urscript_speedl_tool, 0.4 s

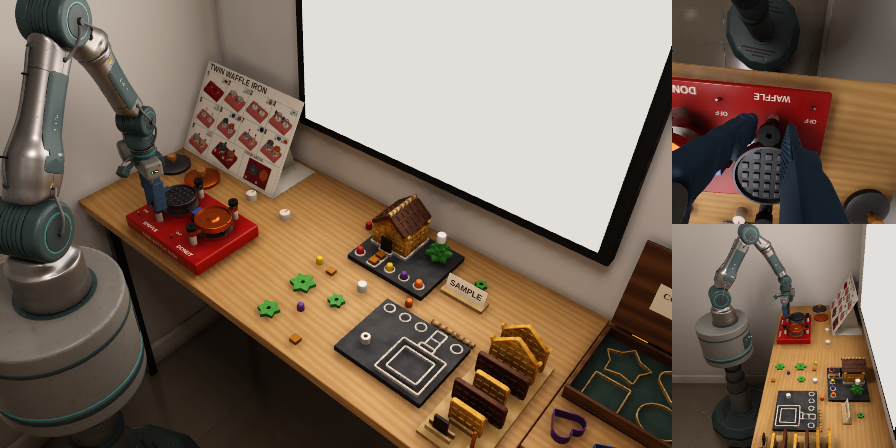R -493 1036 1370, 0 100 -1, -60 0 80, 34. Base. Camera 1139, 0 63 77, 100 0 0

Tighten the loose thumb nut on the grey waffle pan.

speedl(in_tool([0.030, -0.015, 0.001, 0.01, 0.00, -2.02]), a=5)
rq_move(160)
set_base([0.000, 0.000, 0.000])
